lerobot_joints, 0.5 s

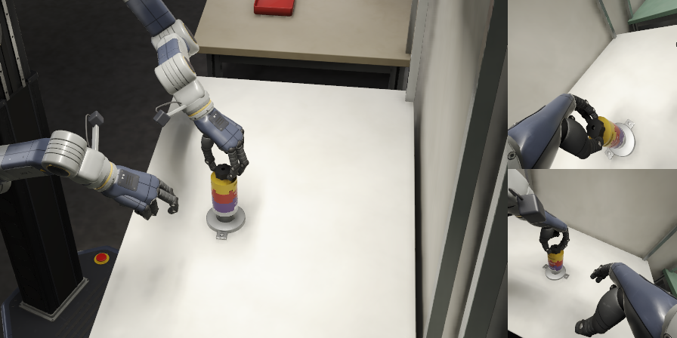R joints 64 21 -52 108 48 -89 -10, 440 -194 200, -11 31 -95, 94 35 0, 84, tips 15 -2 124, 24 96 125, 7 96 126, -10 40 66, -21 40 59. L joints 12 33 -61 93 0 -84 50, 499 7 154, 1 -1 -100, -100 2 -1, 32, tips 15 -23 124, 24 -69 125, 6 -70 125, -10 -40 66, -21 -39 59. Torso joints 740. Base. Camera 1199 -1140 1357, -36 65 -67, 88 47 -1
{"right_j1.pos": 63.5, "right_j2.pos": 20.8, "right_j3.pos": -52.4, "right_j4.pos": 108.4, "right_j5.pos": 47.6, "right_j6.pos": -89.3, "right_j7.pos": -9.6, "right_grip.pos": 87, "right_thumb_x.pos": 14.9, "right_thumb_y.pos": -2.4, "right_thumb_z.pos": 124.2, "right_index_x.pos": 23.9, "right_index_y.pos": 96.1, "right_index_z.pos": 125.2, "right_middle_x.pos": 6.5, "right_middle_y.pos": 96.4, "right_middle_z.pos": 125.5, "right_ring_x.pos": -9.7, "right_ring_y.pos": 40.4, "right_ring_z.pos": 66.0, "right_little_x.pos": -21.0, "right_little_y.pos": 39.5, "right_little_z.pos": 59.3, "left_j1.pos": 12.1, "left_j2.pos": 32.5, "left_j3.pos": -60.7, "left_j4.pos": 93.2, "left_j5.pos": 0.5, "left_j6.pos": -84.0, "left_j7.pos": 50.0, "left_grip.pos": 33, "left_thumb_x.pos": 15.1, "left_thumb_y.pos": -22.7, "left_thumb_z.pos": 124.3, "left_index_x.pos": 23.8, "left_index_y.pos": -69.2, "left_index_z.pos": 125.2, "left_middle_x.pos": 6.4, "left_middle_y.pos": -69.8, "left_middle_z.pos": 125.2, "left_ring_x.pos": -10.1, "left_ring_y.pos": -40.4, "left_ring_z.pos": 65.8, "left_little_x.pos": -21.5, "left_little_y.pos": -39.2, "left_little_z.pos": 59.1, "t1.pos": 739.7, "forward.pos": 0.0, "left.pos": 0.0, "turn_left.pos": 0.0}

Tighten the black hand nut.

{"right_j1.pos": 63.5, "right_j2.pos": 20.7, "right_j3.pos": -52.4, "right_j4.pos": 108.3, "right_j5.pos": 47.6, "right_j6.pos": -89.2, "right_j7.pos": -9.8, "right_grip.pos": 87, "right_thumb_x.pos": 15.0, "right_thumb_y.pos": -2.3, "right_thumb_z.pos": 124.2, "right_index_x.pos": 23.9, "right_index_y.pos": 96.2, "right_index_z.pos": 125.1, "right_middle_x.pos": 6.4, "right_middle_y.pos": 96.5, "right_middle_z.pos": 125.4, "right_ring_x.pos": -9.7, "right_ring_y.pos": 40.4, "right_ring_z.pos": 65.7, "right_little_x.pos": -20.8, "right_little_y.pos": 39.6, "right_little_z.pos": 59.5, "left_j1.pos": 22.0, "left_j2.pos": 33.3, "left_j3.pos": -64.5, "left_j4.pos": 94.4, "left_j5.pos": 15.8, "left_j6.pos": -73.2, "left_j7.pos": 24.8, "left_grip.pos": 15, "left_thumb_x.pos": 17.5, "left_thumb_y.pos": -53.6, "left_thumb_z.pos": 113.9, "left_index_x.pos": 21.5, "left_index_y.pos": -52.8, "left_index_z.pos": 121.1, "left_middle_x.pos": 5.4, "left_middle_y.pos": -55.1, "left_middle_z.pos": 119.4, "left_ring_x.pos": -10.0, "left_ring_y.pos": -40.2, "left_ring_z.pos": 60.3, "left_little_x.pos": -19.9, "left_little_y.pos": -39.3, "left_little_z.pos": 55.0, "t1.pos": 740.4, "forward.pos": -0.1, "left.pos": -0.1, "turn_left.pos": 0.0}
